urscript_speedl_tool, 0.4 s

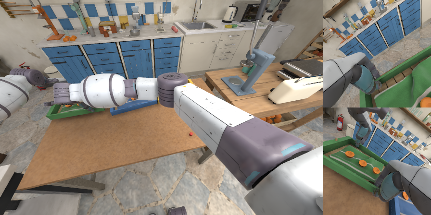R -446 535 444, 0 100 1, -23 -1 97, 2, tips 21 45 153, 29 67 155, 6 68 154. L -675 539 581, 0 100 -1, 22 -1 -97, 2, tips 21 -45 153, 30 -68 154, 6 -68 155. Base. Head -12 50. Camera 601, 0 77 64, 100 0 0

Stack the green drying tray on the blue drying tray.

speedl(in_tool([0.001, 0.001, -0.006, 0.00, 0.00, 0.00]), a=5) # right
rq_move(255) # right
set_thumb([0.000, 0.000, 0.000]) # right
set_index([0.000, 0.000, 0.000]) # right
set_middle([0.000, 0.000, 0.000]) # right
speedl(in_tool([0.001, 0.001, -0.006, 0.00, 0.00, 0.00]), a=5) # left
rq_move(255) # left
set_thumb([0.000, 0.000, 0.000]) # left
set_index([0.000, 0.000, 0.000]) # left
set_middle([0.000, 0.000, 0.000]) # left
set_base([0.000, 0.000, 0.000])
set_head([0.00, 0.00])
